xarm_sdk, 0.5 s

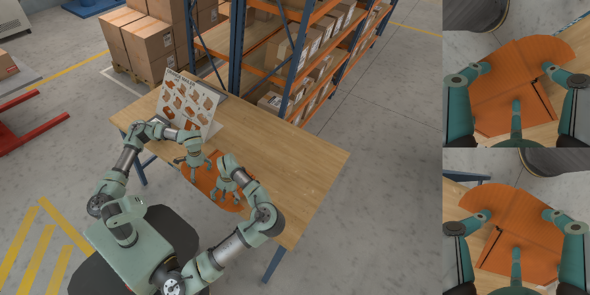R 453 -83 897, 1 1 -100, 4 100 1, 96, tips 0 -55 147, 49 28 147, -49 28 146. L 460 110 897, 1 -1 -100, 3 100 -1, 96, tips 0 56 147, 48 -28 147, -49 -28 146. Base. Camera -33 -445 1952, 50 41 -76, 65 -76 1
right.set_servo_cartesian([452.9, -83.1, 896.9, 179.6, 0.5, 177.9])
right.set_gripper_position(574)
right.move_thumb(0.0, -55.5, 146.7)
right.move_index(48.6, 28.3, 146.9)
right.move_middle(-48.7, 28.0, 146.1)
left.set_servo_cartesian([460.1, 109.7, 896.9, -179.4, 0.7, 178.3])
left.set_gripper_position(576)
left.move_thumb(0.0, 56.3, 146.9)
left.move_index(48.2, -28.4, 146.7)
left.move_middle(-48.8, -28.1, 146.3)
base.move(0.0, 0.0, 0.0)

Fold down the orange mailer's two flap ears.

right.set_servo_cartesian([453.0, -83.0, 888.4, 171.9, -0.2, 177.8])
right.set_gripper_position(577)
right.move_thumb(0.0, -56.0, 147.3)
right.move_index(49.1, 28.6, 146.9)
right.move_middle(-49.1, 28.1, 146.1)
left.set_servo_cartesian([461.4, 111.0, 890.4, -171.9, 0.0, 178.3])
left.set_gripper_position(584)
left.move_thumb(0.0, 56.4, 146.9)
left.move_index(48.8, -28.5, 146.8)
left.move_middle(-50.1, -28.7, 147.5)
base.move(0.0, -0.1, 0.0)
